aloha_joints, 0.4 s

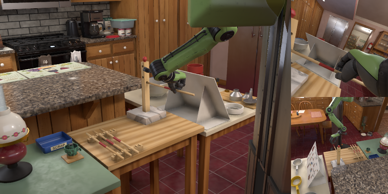R joints -29 49 84 -93 145, 145 -635 199, -7 -43 -90, -63 -68 38, 5, tips 15 37 124, 24 58 125, 7 57 125, -10 38 58. Torso joints 925. Base. Camera 166 660 602, 9 -94 -32, -100 -8 -3
[-0.509, 0.863, 1.473, -1.617, 2.535, 0.05, 0.015, 0.037, 0.124, 0.024, 0.058, 0.125, 0.007, 0.057, 0.125, -0.010, 0.038, 0.058, 0.925, 0.000, 0.000, 0.000]

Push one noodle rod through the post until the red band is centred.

[-0.479, 0.864, 1.440, -1.603, 2.513, 0.00, 0.016, 0.048, 0.121, 0.023, 0.053, 0.124, 0.006, 0.052, 0.123, -0.010, 0.038, 0.058, 0.925, 0.000, 0.000, 0.000]
